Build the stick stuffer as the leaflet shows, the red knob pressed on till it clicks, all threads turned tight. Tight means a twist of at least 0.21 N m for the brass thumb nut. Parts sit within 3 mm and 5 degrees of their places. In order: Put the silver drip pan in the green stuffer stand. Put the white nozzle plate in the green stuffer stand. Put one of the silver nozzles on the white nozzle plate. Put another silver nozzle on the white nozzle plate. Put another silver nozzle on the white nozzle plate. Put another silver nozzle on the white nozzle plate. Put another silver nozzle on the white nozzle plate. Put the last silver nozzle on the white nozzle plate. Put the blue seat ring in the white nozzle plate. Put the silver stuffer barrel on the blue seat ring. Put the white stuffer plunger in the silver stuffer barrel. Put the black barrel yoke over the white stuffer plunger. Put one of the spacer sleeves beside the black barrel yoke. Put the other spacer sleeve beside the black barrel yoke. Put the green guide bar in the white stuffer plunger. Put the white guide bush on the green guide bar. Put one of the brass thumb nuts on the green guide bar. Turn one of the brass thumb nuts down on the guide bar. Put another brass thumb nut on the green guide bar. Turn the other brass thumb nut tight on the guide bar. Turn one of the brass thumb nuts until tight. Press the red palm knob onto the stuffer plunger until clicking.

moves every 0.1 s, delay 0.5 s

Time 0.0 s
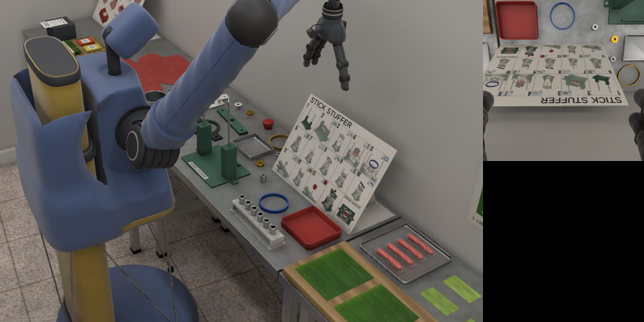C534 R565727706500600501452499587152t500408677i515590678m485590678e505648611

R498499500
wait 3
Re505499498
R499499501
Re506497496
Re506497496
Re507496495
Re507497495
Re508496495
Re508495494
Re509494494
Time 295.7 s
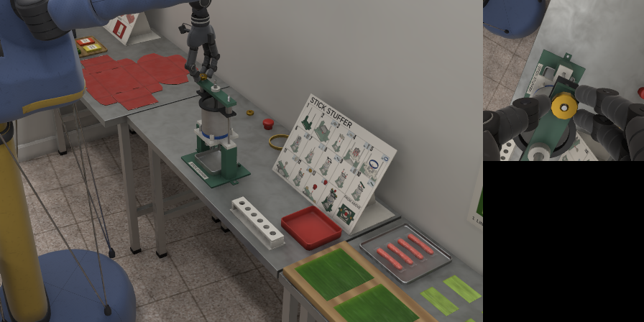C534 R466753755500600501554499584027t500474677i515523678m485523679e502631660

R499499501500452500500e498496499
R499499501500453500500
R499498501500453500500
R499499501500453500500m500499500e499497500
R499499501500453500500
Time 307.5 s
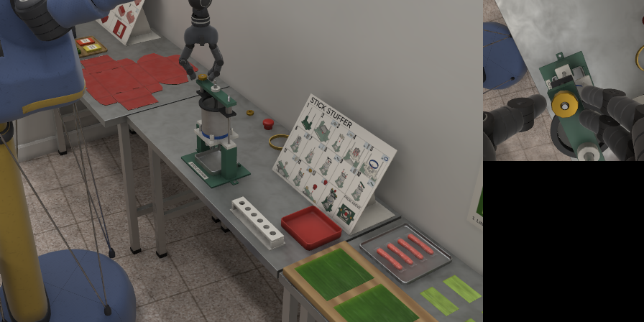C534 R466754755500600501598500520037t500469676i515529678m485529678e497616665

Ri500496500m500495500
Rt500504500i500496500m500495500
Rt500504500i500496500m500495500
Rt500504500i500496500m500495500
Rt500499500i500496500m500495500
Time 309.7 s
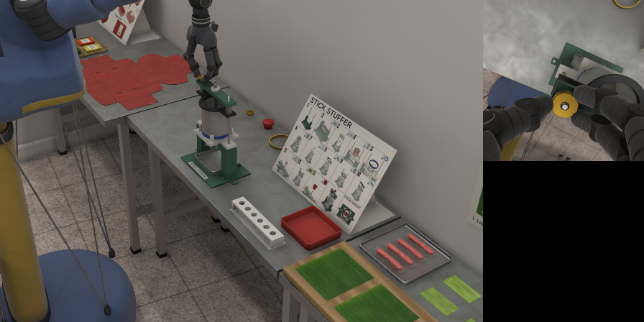C534 R466754755499600501574501432020t500477676i515520678m485520678e498619664

R499499500500548500500e501505495
R498499500500548499500
R498499500500547499500
R498499500500547500500e502508495
R498499500500548500500
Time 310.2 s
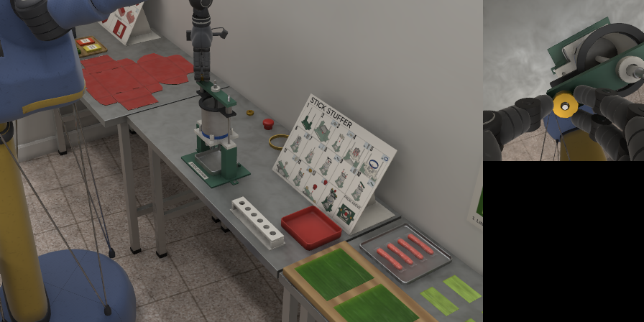C534 R467754756500600501493501400020t500477676i515521678m485520678e499622663

R498499500500548500500e502507496
R498499500500548500500
R497499500500547500500e501507497
R497499501500547500500
R497499501500548500500e501505497
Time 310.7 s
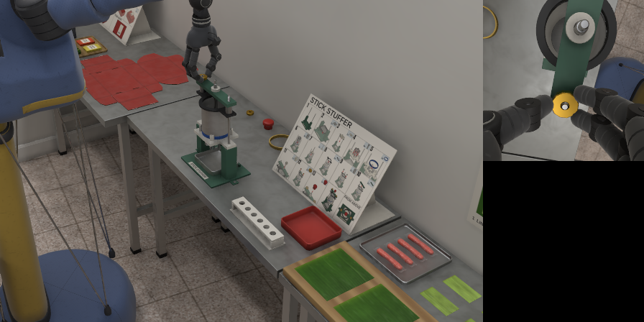C534 R467754756500600501418501443020t500477676i515521677m485520678e500624662

R497499501500548500500
R497499501500547500500
R497499501500547500500e502507495
R497499501500548500500
R497499501500548500500e501505497
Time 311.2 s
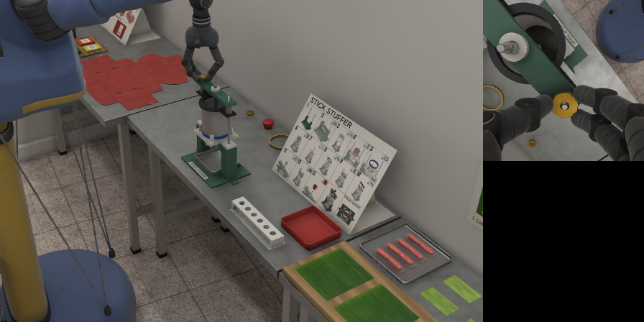C534 R467754755500600501404500528020t500477676i515520677m485519678e501627661

R497499501500547500500
R497499501500547500500
R497499502500548500500e502507495
R497499502500548500500
R497499502500547500500e501505496
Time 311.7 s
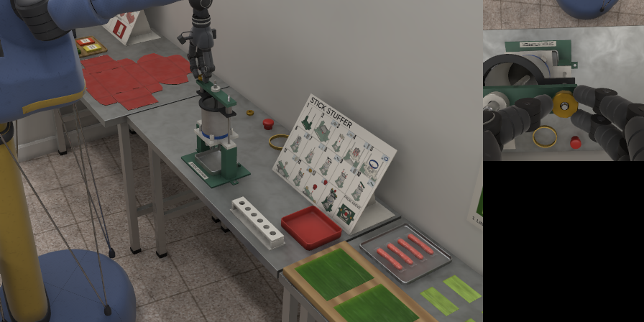C534 R467754755500600501463499593020t500477676i515520677m485519678e501630660

R497499502501535500500
R498499502500516500500
R498499501
hold
Rm500490497
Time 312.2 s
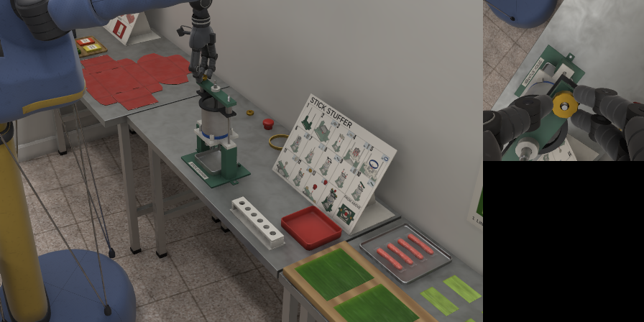C534 R467754755500600501549499587020t500477676i515520677m485520678e502632660

Rt500506498i500496499m500495499
R498499501501498500500t500499500i500501500m500501500
R498498501501489500500t500498500i500502500m500501500
R498498501500477500500t500497500i500503500m500503500
R498498501500466500500t500497500i500503500m500504500e499498499
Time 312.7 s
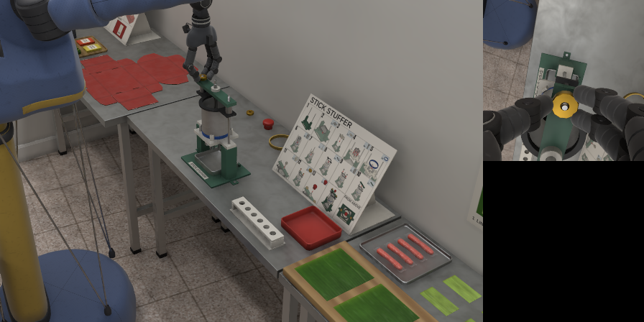C534 R467754755500600501574500567020t500477676i515520677m485520678e502633660

R499499501500458500500t500495500i500505500m500507500
R499499501500453500500i500505500m500507500e499497498
R499499500500452500500t500498500m500504500
R499498500500452499500e498495500
R499499500500453499500
R499499501500453500500e499498498
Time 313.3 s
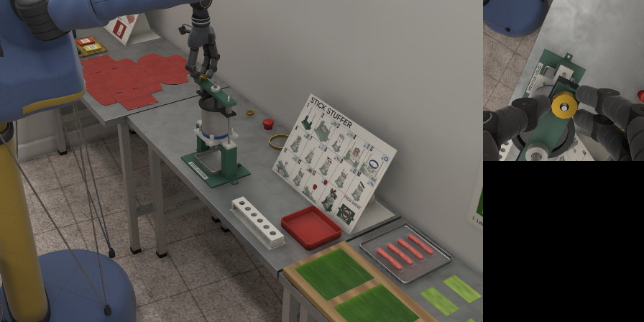C534 R466754755500600501550499586028t500473677i515523678m485523678e502632660

R499499501499453500500i500501500
R499498501500452500500e498496500
R498498501500452500500
R498498501500453500500
R499499501500453500500e499497499
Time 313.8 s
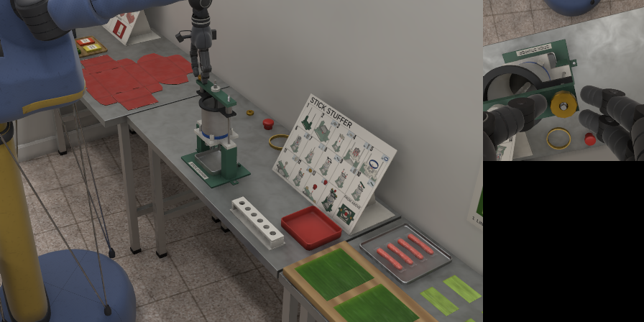C534 R467754755500600502464499593036t500470677i515528678m485529678e501630660

R499499501500452500500
R499499501500452500500e498495500
R498499501500453500500
R498498501500453499500
R498499500500453499500e499497499
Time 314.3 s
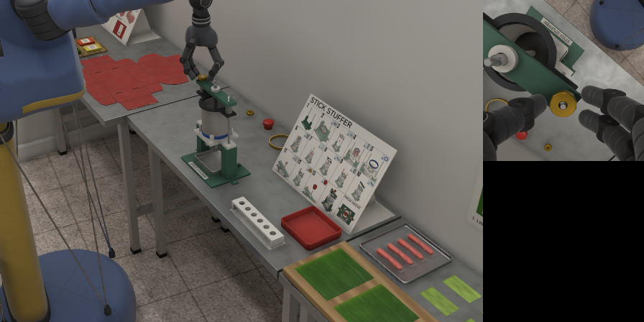C534 R467754755500600501405499531037t500470677i515529678m485529678e501627661

R499499500500452500500
R498499501500452500500e499497498
R498498501500453500500
R498498501500453500500e498496499
R498499501500452500500
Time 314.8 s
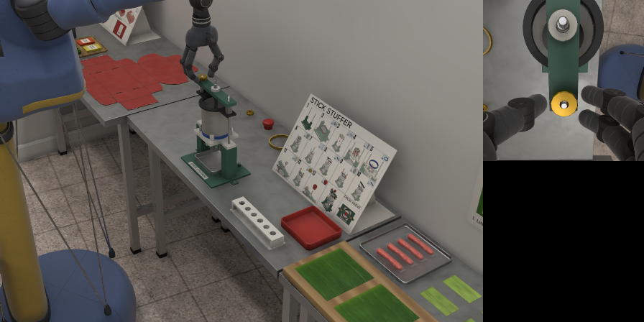C534 R467754756500600501417501445037t500470677i515529678m485529678e500625662

R498499500500452500500
R498499500500453500500e499497498
R499499500500453500500
R498498501500453500500e498495500
R498498501500452500500
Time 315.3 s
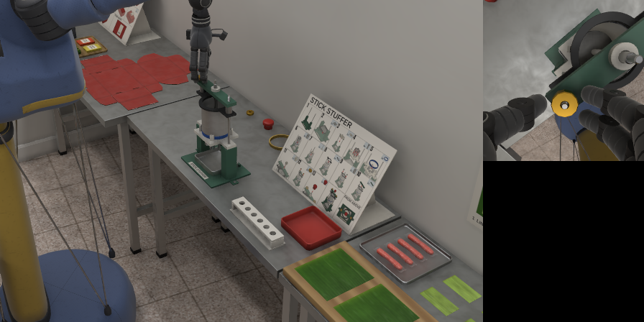C534 R467754756500600501491501400037t500470677i515529678m485529678e499622663

R498498500500452500500
R499499500500453500500e498496499
R499499500500453500500
R498499500500452500500
R498500500500461500500e499498499
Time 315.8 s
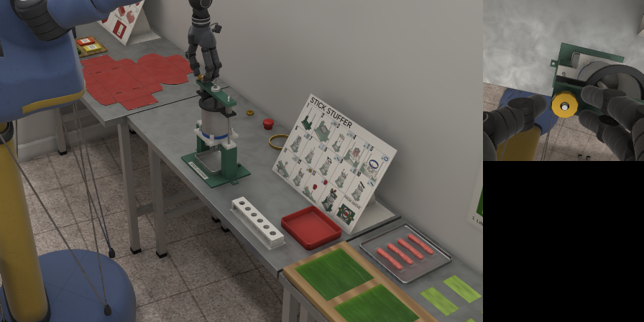C534 R466754756500600501572501431037t500470677i515529678m485529678e498619664

R499499500500481500500
hold
R498499501500500500500
R498499501
Rt500505500i500496500m500494500
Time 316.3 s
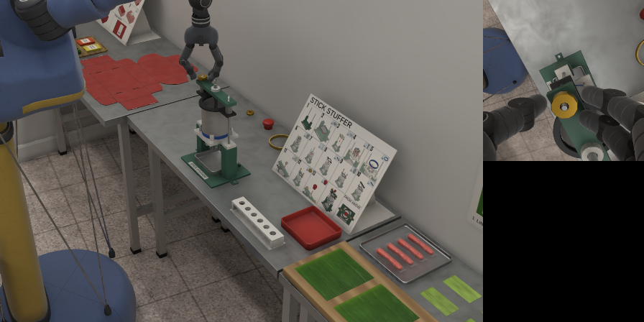C534 R466754755500600501599500514037t500470677i515529678m485529678e497616665

hold
Rt500505500i500496500m500494500
Rt500505500i500496500m500494500
Rt500502500i500496500m500494500
Rt500499500i500496501m500498500
Ri500496500m500500499
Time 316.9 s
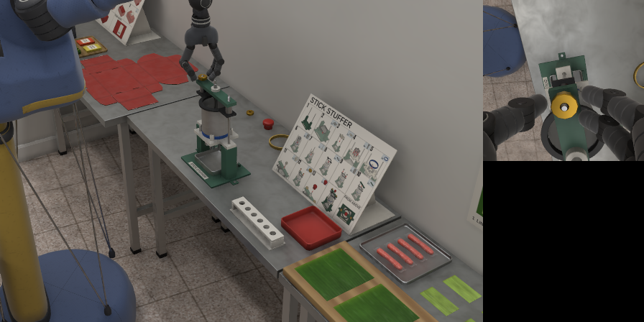C534 R466754755499600501595500531035t500471677i515529678m485528678e497615665

Ri500495500
Rt500501500i500494500
Rt500504499i500498499m500497499
Rt500508497i500495497m500493498
Rt500512496i500492496m500490497
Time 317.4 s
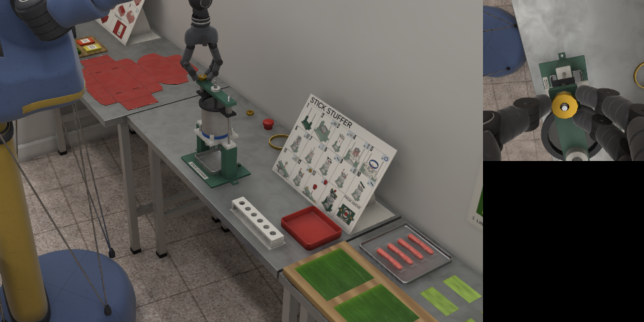C534 R466754755500600501595500531025t500474677i515522678m485522679e497615665

R499499500500506499500t500509497i500493498m500492498
R499498500500520499500
R498498500500533500500i500494498
R498499500500542500500t500509497m500492498e502506497
R499499500500546500500t500511496i500492497m500491497
R498499501500547500500t500512496i500491497m500490497
R498499501500548500500t500513495m500490496e502507497
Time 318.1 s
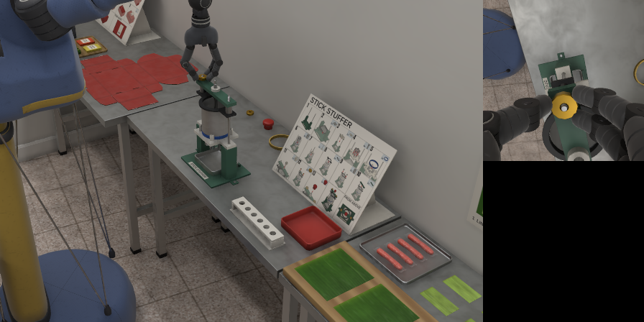C534 R466754755500600501597500524021t500476676i515519678m485520678e497615665

R498498500500548500500t500512496
R498498500500547500500m500489496
R498499500500547500500e501506498
R498499501500548500500
R497498501500548499500
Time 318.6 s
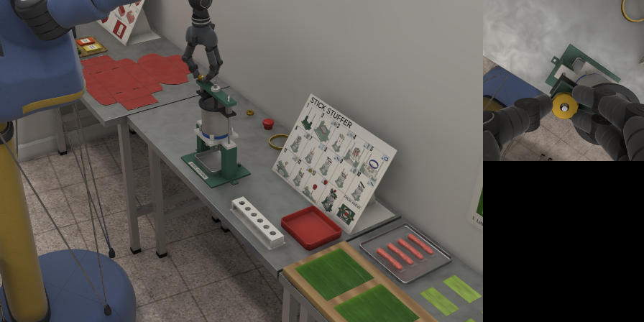C534 R467754756500600501584501446020t500477676i515519678m485520678e498619664

R497498501500547500500e502507497
R498499501500547500500
R498498501500547500500e502507495
R497498501500548500500
R497498501500548500500e501506497
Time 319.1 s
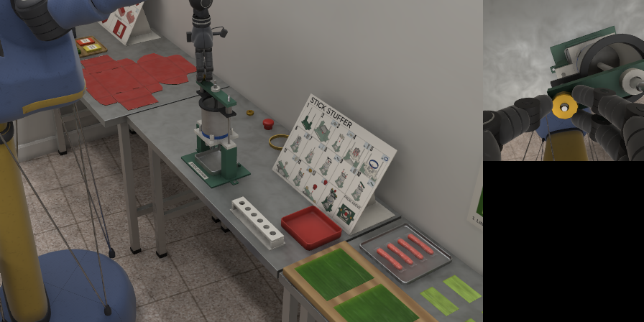C534 R467754756500600501509501400020t500476676i515519678m485520678e499621663

R498498501500547500500
R497498501500547500500
R497498501500548499500e502506496
R498498502500548499500
R498498502500547500500e501505496
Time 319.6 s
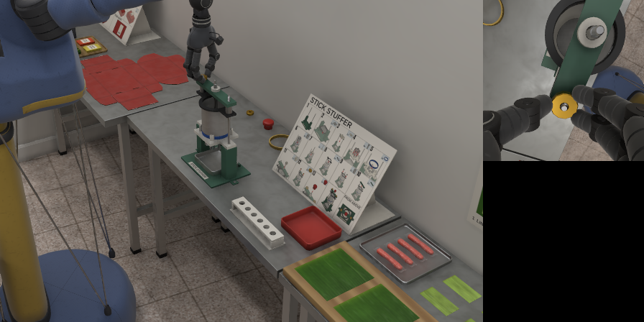C534 R467754755500600501428501430020t500476676i515519678m485520678e500624662

R498498501501547500500
R498498501500548500500e501505496
R498498502500548500500
R498498502500547500500
R498498501500547499500e502507495
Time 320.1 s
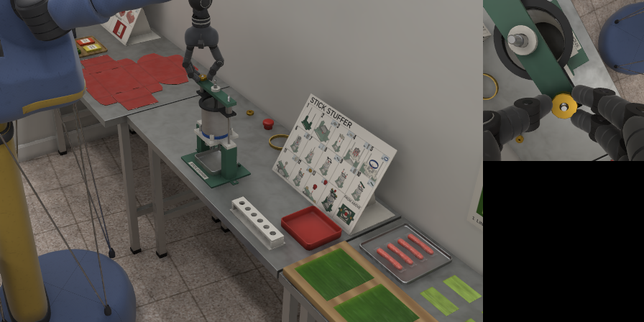C534 R467754755500600501401500512020t500476676i515518678m485520678e501627662

R498498501500548499500e501504496
R498498501500548500500
R498498501501547500500e501506493
R498498501500547500500
R498498501500548500500e501505497
